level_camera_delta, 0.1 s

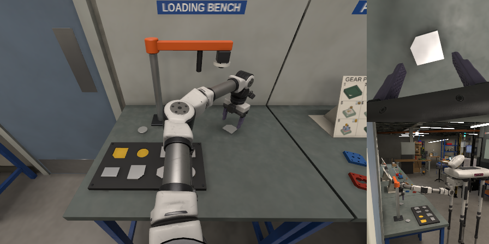R 245 474 589, -2 100 0, 63 1 -78, 78. Base. Head 0 39. Camera 1397, 0 63 78, 100 0 0

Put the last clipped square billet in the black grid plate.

R507502508500499500500 E501499
